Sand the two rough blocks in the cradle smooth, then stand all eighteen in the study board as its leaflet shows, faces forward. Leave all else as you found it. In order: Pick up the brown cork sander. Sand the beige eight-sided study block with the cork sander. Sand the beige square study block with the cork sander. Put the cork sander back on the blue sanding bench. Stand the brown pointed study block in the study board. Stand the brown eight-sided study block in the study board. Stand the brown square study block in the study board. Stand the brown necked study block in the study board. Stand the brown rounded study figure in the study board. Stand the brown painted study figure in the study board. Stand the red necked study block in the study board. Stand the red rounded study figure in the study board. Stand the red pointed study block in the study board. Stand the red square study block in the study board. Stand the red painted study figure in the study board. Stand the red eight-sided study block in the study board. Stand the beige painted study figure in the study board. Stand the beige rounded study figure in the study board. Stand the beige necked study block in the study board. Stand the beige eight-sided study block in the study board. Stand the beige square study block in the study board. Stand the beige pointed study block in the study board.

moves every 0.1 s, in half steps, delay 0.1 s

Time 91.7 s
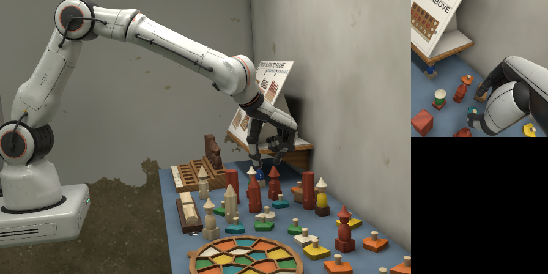C510 R543570570489598519588500547025t521534677i522599678m509561605r486557594l470556584e427471553

R589498437498502496500
R587498437
R583498437498502496500
R569498441498502498500
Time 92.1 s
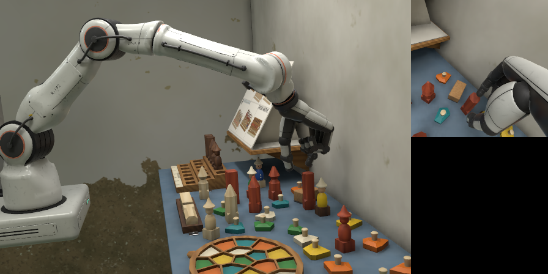C510 R564570554490598518589501546025t521534677i522599678m509562605r486557594l470556584e442486546

R549498455498502498500
R528496472498502496500
R510496490
hold
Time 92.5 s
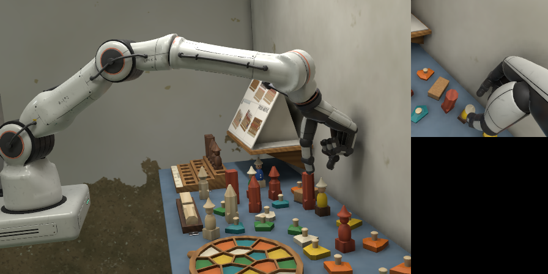C510 R569570549491598517589501546025t521534677i522599678m509562605r486557594l470556584e448495543

hold
hold
hold
R500498502
R500498504
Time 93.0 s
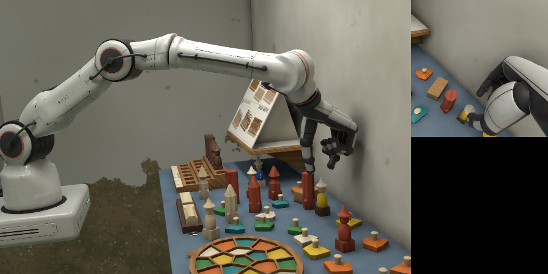C510 R570570549491598517589500546025t521534677i522599678m509562605r486557594l470556584e448495543

hold
hold
hold
R496516500500498500500
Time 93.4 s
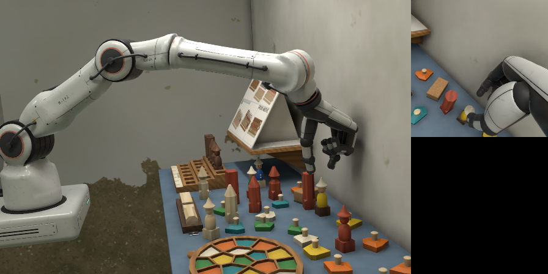C510 R570570549491598517589500546025t521534677i522599678m509562605r486557594l470556584e448495543

R496536500500496500500
R496550500
R496552500
R496552500
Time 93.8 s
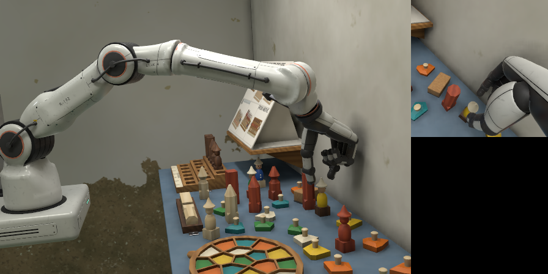C510 R569580549491598517588500547025t521534677i522599678m509562605r486557594l470556584e450497543

R498552500
R498546500
R498534500
R498516500
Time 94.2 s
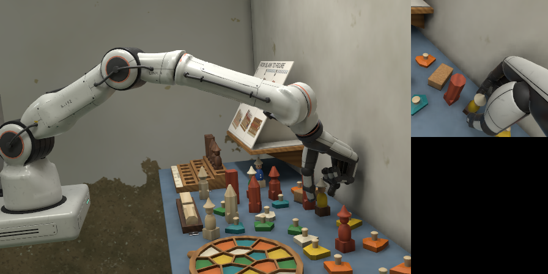C510 R569591549490598517588500547025t521534677i522599678m509562605r486557594l470556584e451500542

hold
hold
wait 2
Rt500507500i500494500
Rt500512500i500488500
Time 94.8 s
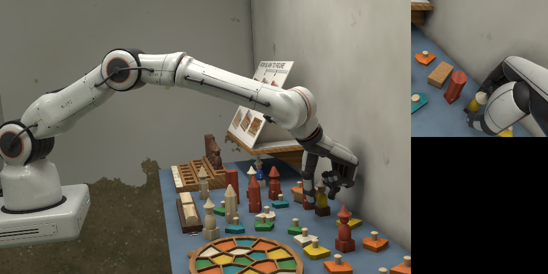C510 R569591549491598517588500547025t521534677i522599678m509562605r486557594l470556584e451500542

Rt500513500i501487500
Rt500503499i500497499
Rt501507498i501494498m500500498r500501498l500500498
Rt501511496i501489496m500499495r500500496l501500496
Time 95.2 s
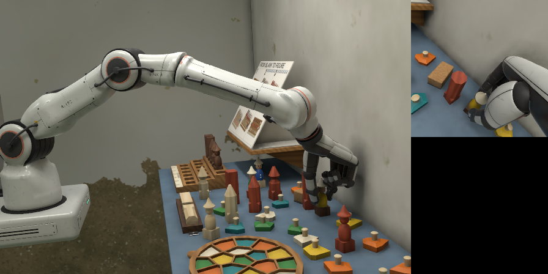C510 R569591549491598517588500547010t521544677i522589678m509562605r486557593l470556584e451500542

Rt501514496i501487496r500500496
Rm500500495r500500496l501501496
Ri502488497m500500495r500500496l501501496
Rr500501496
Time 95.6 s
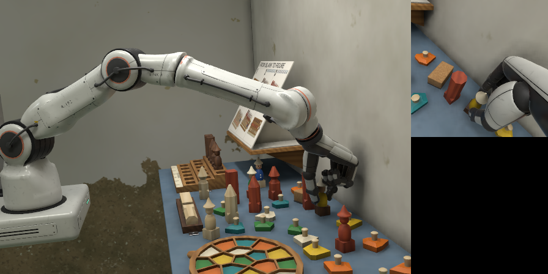C510 R569591549491598517588500547008t521546676i522588677m509562599r486557588l470556579e451500542

Rm500500496r500501496l500501497
Rm500500496r500501496l500501497
hold
R498484500m500500496r499501496l500501497
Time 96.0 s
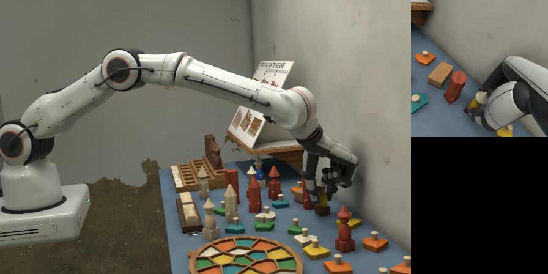C510 R569591549491598517588500547008t521546676i522588678m509562594r486558583l470558575e451500542

R496460500500504500500
R494444496500512498500m500501497r499502498l500501498
R488446494500522500500
R486458494500530500500m500502498r500502499l500501499
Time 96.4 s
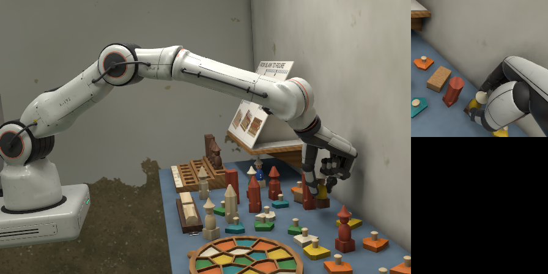C510 R568582548493598518592500539008t521546676i522588678m510562590r486559580l469559573e447493543

R486474494500536500500
R486488494500536500500
R486496494498536500500
R486498492498536500500
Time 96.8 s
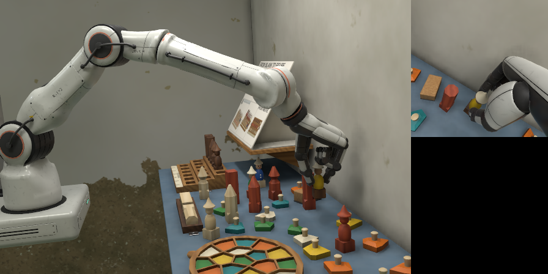C510 R566578547497598520599500516009t521546676i522588678m510564589r486560580l469560572e439482547

R486498492498536500500
R486498492498536500500
R486498494498534500500
R486498494498534500500
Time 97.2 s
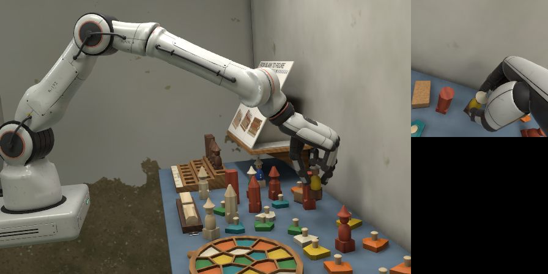C510 R564578545503598520599500487009t521546676i522588678m510564589r486560580l469560572e434476550

R486498494498536500500
R486498496498534500500
R488498496498532502500
R488500494498534502500
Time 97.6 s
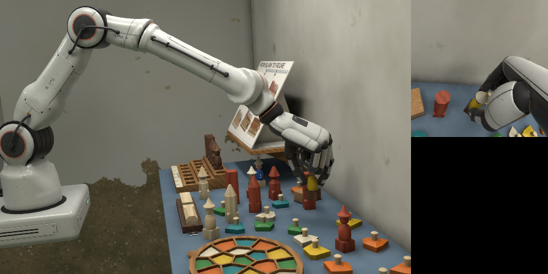C510 R562578544508598519592499462009t521546676i522588678m510564589r486560580l469560572e430473554

R488500494498534502500
R486498494496536500500
R486498494496536500500
R488498492498536502500
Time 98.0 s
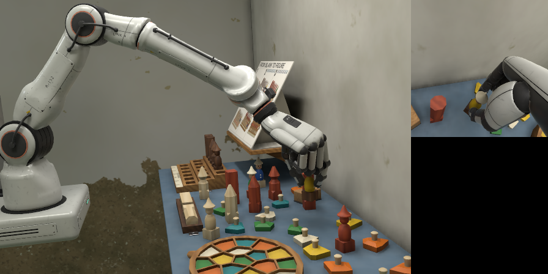C510 R559578543513598516579499439009t521546676i522588678m510564589r486560580l469560572e428471557

R488498492498536502500
R488500492498538502500
R488500494498538502500
R488500494498536502500
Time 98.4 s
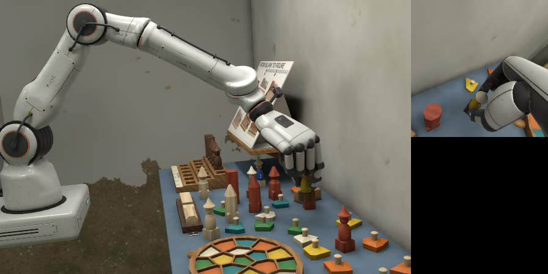C510 R557578541517598512559500419009t521546676i522588678m510564589r486560580l469560572e429472560

R488500492496536502500
R488500492498536502500
R488502494498536502500
R490508494498534502500t502511497i502487496r500501499
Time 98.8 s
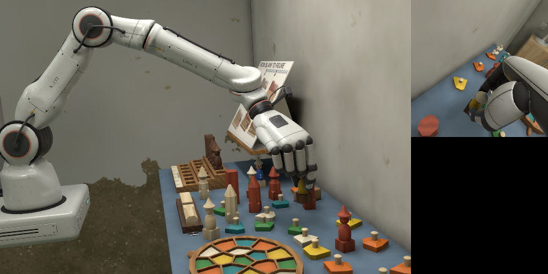C510 R555578539519598506531499405009t521546676i522588678m510564589r486560580l469560572e432474563

R492528496498526502500
R494544496498518502500
R496544498
R498530500
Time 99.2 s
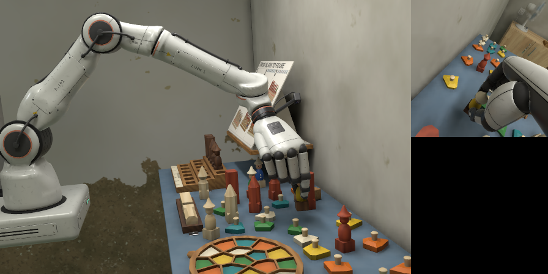C510 R554586538519598502517499402009t522546676i522588678m510564589r486561579l469560572e437479564

R498514500
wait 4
R498498498
hold
R498498498
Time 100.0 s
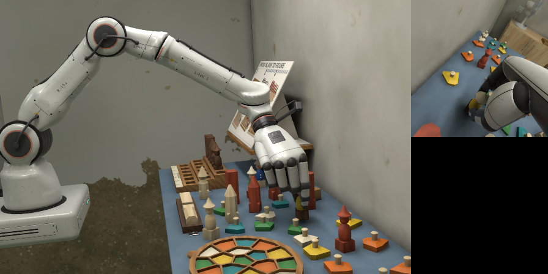C510 R553588538519598502518498402009t522546676i522588678m510564589r486561579l469560572e438479564

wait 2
R498504500
R498510498
R498514498502500498500
R498512500502498498500
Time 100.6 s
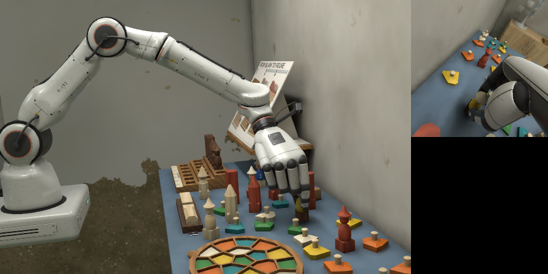C510 R554591538519598502518499402009t522546676i522588678m510564589r486561579l469560572e439480564

R496506500
hold
hold
hold
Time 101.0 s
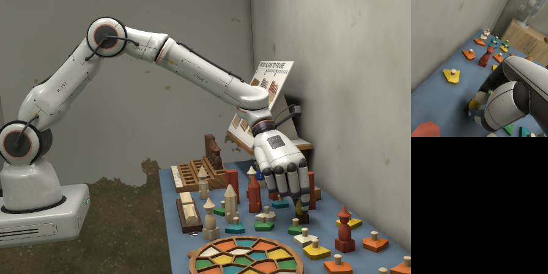C510 R553591538520598503519499402009t522546676i522588678m510564589r486561579l469560572e438480564

Rt501506499i501494499
Rt499500500i500499500
Rt500499500i500501500
Rt500498500i500501500
Rt500498500i500502500
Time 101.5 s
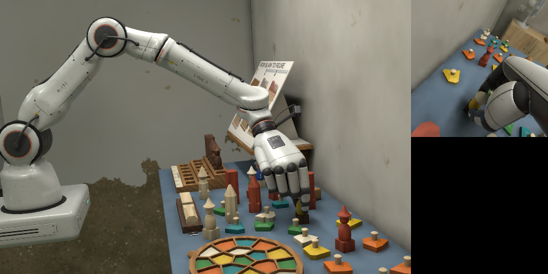C510 R553592538519598503518499402012t522543676i522590678m510564589r486561579l469560572e438480564

Rt500497500i500503500
Rt500492500i500508500m500499506r500498505l501498504
Ri499507500l500498504
Rt499495500m499498512r500497510l501497508
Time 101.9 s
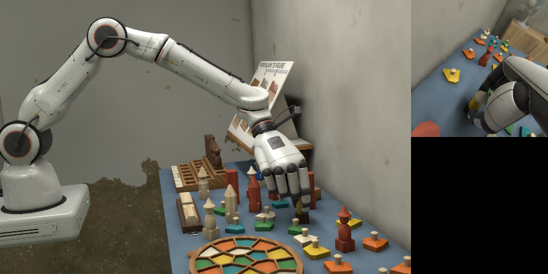C510 R553592538519598503518499402022t522537676i522597678m510563594r486559583l469558575e438480564

Rt499498500m499499510l500499505
Rm500500503r500500505l501500505
Rm500500503r500500503l501500502
R498484500m500500503r500500503l501500502
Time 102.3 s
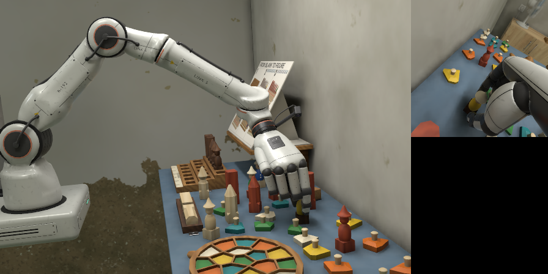C510 R553591538519598503518499402024t521535676i522598678m509561602r486558591l470557581e438480564

R498460500500498500500m500500503l500500502
R500436500500492500500m500501503r500499502l500500502
R498424498500482500500l500499502
R498428498500472500500
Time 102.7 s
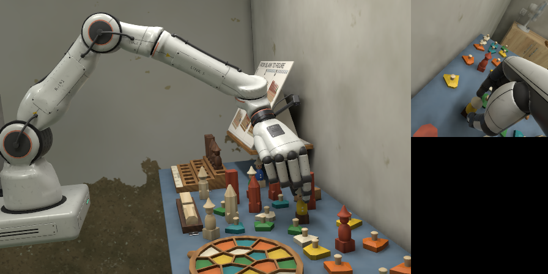C510 R553580538519598504525499403024t521535676i522598678m509562605r486557593l469556584e433475563

R498446496500466500500l501499501
R498464496500464500500
R500476498500464500500
R500486498502464500500
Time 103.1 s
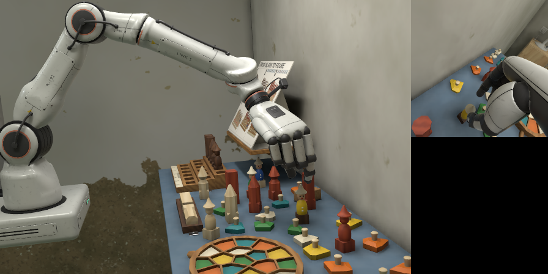C510 R554571538516598509553499415024t521535676i522598678m509562605r486557594l470555584e426469560

R500492498502464500500
R498496498502464498500
R498496498502464498500
R498498498502464498500
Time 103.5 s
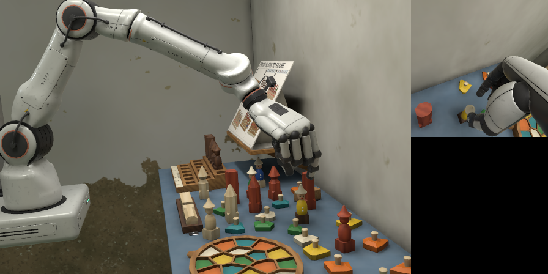C510 R553570538513598513572499431024t521535676i522598678m509562605r486557594l470555584e422467557

R500498498502464498500
R500498496500464500500
R500498498500466500500
R500498498502466498500
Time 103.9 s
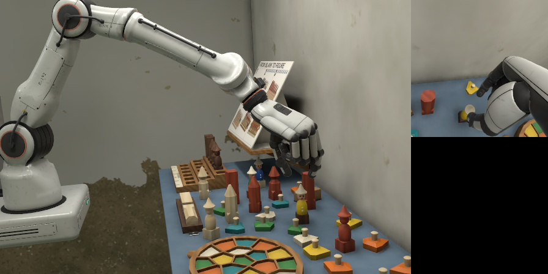C510 R554570538509598516588500453024t521535676i522598678m509562605r486557594l470555584e422467554

R500498498502466498500
R500498498502466500500
R500498500502466500500
R500500500502464500500
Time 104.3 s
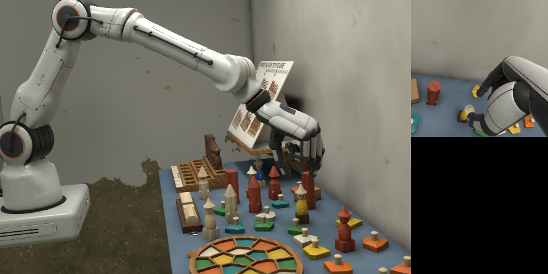C510 R554570538504598517598500481024t521535676i522598678m509562605r486557594l470555584e423468550

R502498500502464500500
R502500500504464500500
R500498500504464500500
R500498502504464500500
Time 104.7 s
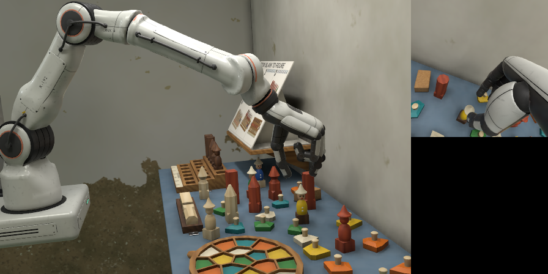C510 R554570538498598518600500509024t521535676i522598678m509562605r486557594l470555584e428472546

R500498502502464500500
R500500500502464500500
R500500502502464500500
R500500502502464500500
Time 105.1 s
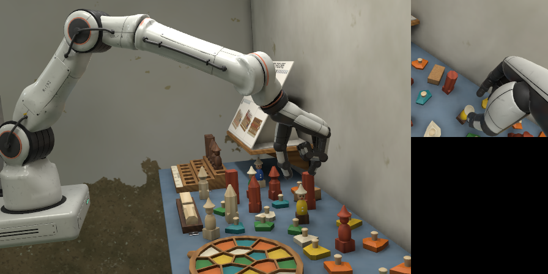C510 R554570538494598517594500533024t521535676i522598678m509562605r486557594l470555584e433478542

R500500502502466502500
R500500500502468502500
R498500502502476502500
R498498502502484500500
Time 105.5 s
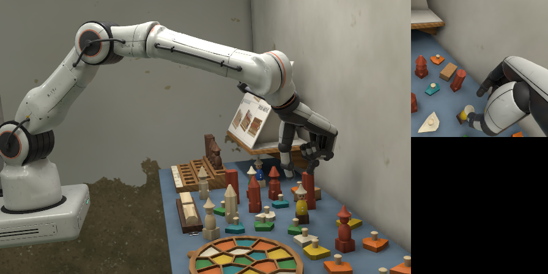C510 R554570538490598515584500554024t521535676i522598678m509562605r486557594l470555584e439485539

hold
hold
hold
hold
hold
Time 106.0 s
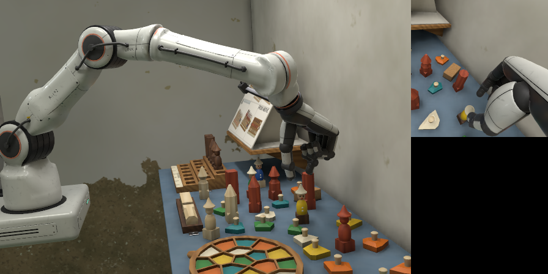C510 R554570538490598516582500557024t521535676i522598678m509562605r486557594l470555584e440486538

R498498502
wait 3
R496516500
R496536500500498500500
R496550500
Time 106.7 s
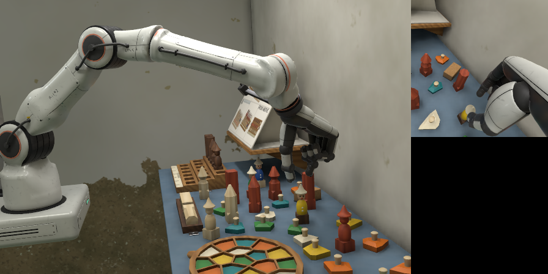C510 R554576538489598516582500557024t521535676i522598678m509562605r486557594l470555584e441487538

R498552500
R496554500
R498552500
R498544500
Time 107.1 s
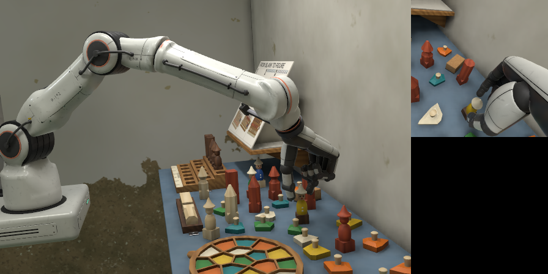C510 R554588538489598516582500557024t521535676i522598678m509562605r486557594l470555584e444491537

R498532500
R498516500
hold
hold
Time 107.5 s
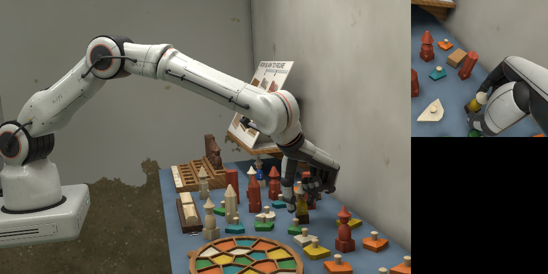C510 R554591538489598516582500557024t521535676i522598678m509562605r486557594l470555584e445492536

hold
Rt500505500i500494500
Rt500511500i500489500
Rt500511500i500488500
Rt500500499i500498500
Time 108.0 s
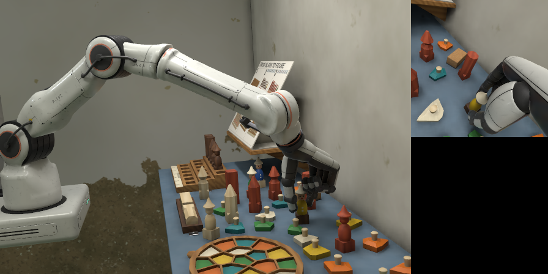C510 R554591538489598516582500557011t521544677i522589679m509562605r486557594l470555584e444492537

Rt500503499i500495499m500500498r500501499l500500499
Rt501508498i502491497m500499495r500500496l500500497
Rt501514497i502486496l501500496
Ri502488496m500500495r500500496l501501496
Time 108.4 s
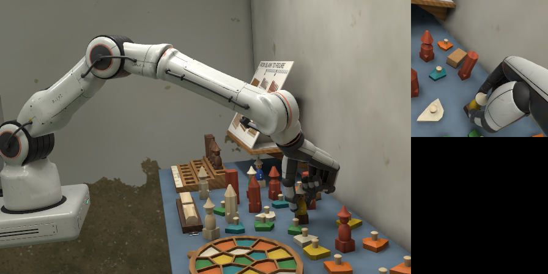C510 R554591538489598516582500557009t521544676i522587678m509561601r486557590l470555581e444492537

Rt501513497m500500495r500500496l501501496
Rr500500496l501501496
Rm500500496r500501496
Rm500500496r499501496l500501497
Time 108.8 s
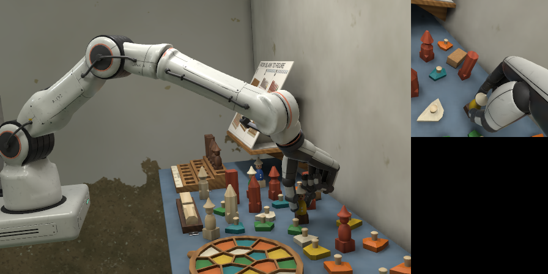C510 R554591538489598516582500557009t521544676i522587678m509562597r487557586l471557577e444492537

hold
R496484502m500500496r499501496l500501497
R496458504500502500500m500501496l500501497
R490432516500508500500
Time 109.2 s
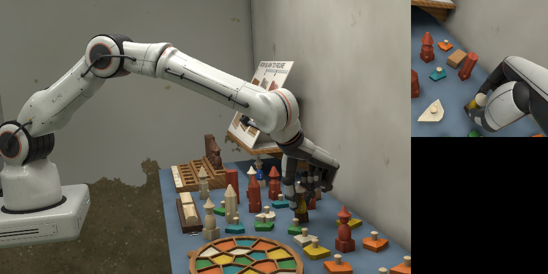C510 R553587538489598516582500557009t521544676i522587677m510562592r486558581l470558574e443490537

R480414534500514500500m500501497r500502498l500501498
R471414554500522500500
R463424570498528502500
R455442583498534502500m499501500r499502499
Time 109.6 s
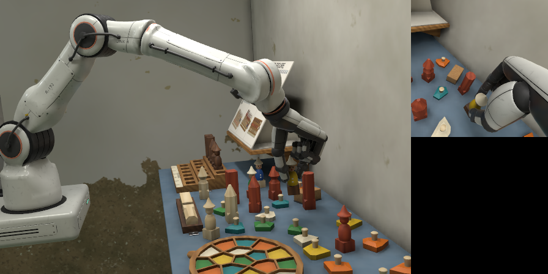C510 R548570549492598517590500543010t521544676i522587677m510563589r486560580l469559572e431475546

R453458589500536502500
R451468589500536500500
R453478587498536500500
R457484581500532502500
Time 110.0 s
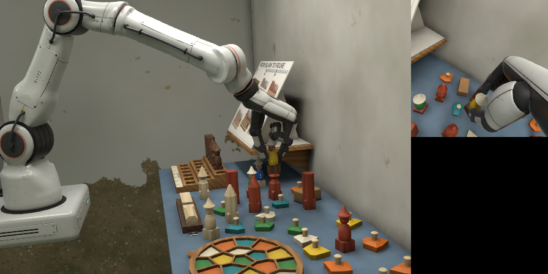C510 R537563570498598519599500512010t521544676i522587677m509564589r485561579l469559572e413462557

R463490570500528502500
R467494562498526502500
R467494560500524502500
R469494556500522502500
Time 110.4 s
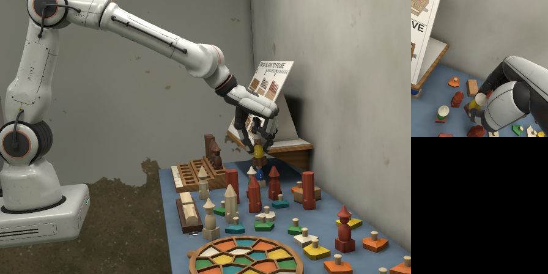C510 R530561584501598519600501492010t521544676i522587677m509564589r485561579l469559572e402458563

R471498554500522502500
R471498556500522502500
R469498556500524502500
R469498558500526502500
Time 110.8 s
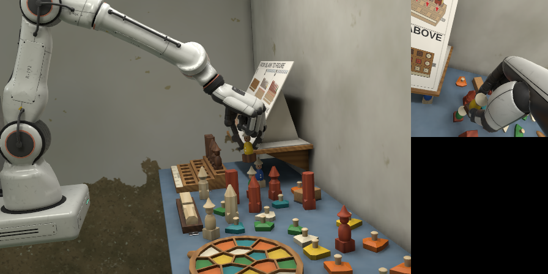C510 R525561595503598519597501477010t521544676i522587677m509564589r485561579l469559572e397456566

R467500562500526502500
R461500572500530502500t502513496
R455498585500536502500
R453500591500538502500
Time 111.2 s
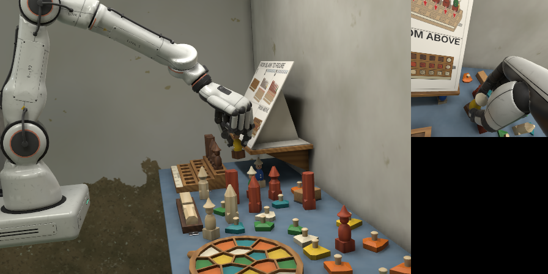C510 R517561611507598518589502455010t521545676i522587678m509564589r485561579l469559572e394456570

R455504589500538502500
R455514589500538504500
R457528583500534504500
R467550562500526504500
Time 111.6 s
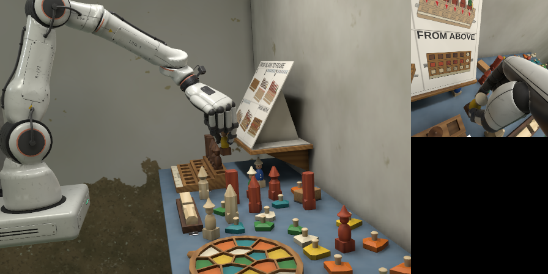C510 R508564630512598515573501432010t521545676i522587678m509564589r485561579l469559572e398459580

R478562536502516504500
R490558514
R496538502
R498518496
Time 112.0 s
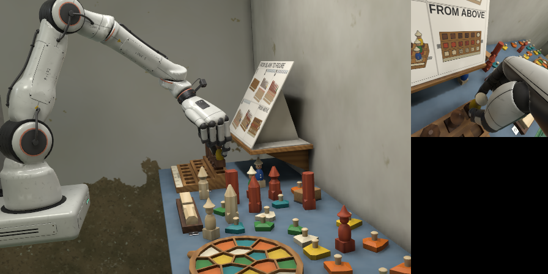C510 R505576636512598514568503426010t521545676i522587678m509564589r485561579l469559572e403462587

R498504496500500500500
hold
hold
R498498498
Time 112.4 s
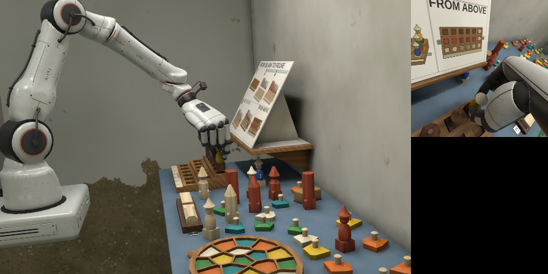C510 R505576635512598514568502426010t521545676i522587678m509564589r485561579l469559572e404462587

hold
R498498496
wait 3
R500502496
R500508496502498500500
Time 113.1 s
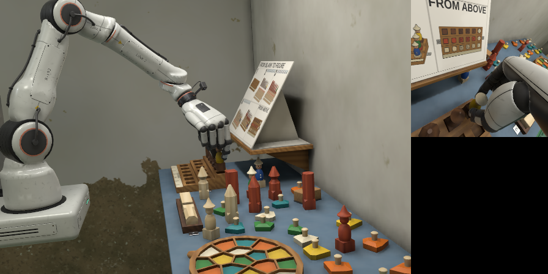C510 R505577635512598514568502427010t521545676i522587678m509564589r485561579l469559572e404462587

R498510498
R498506498
R500508498
R500510498
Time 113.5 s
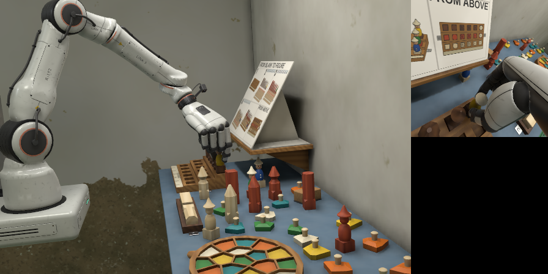C510 R505580635512598515568503427010t521545676i522587678m509564589r485561579l469559572e404462587

R498512498
R498510498500500498500
R498508498
R500504498
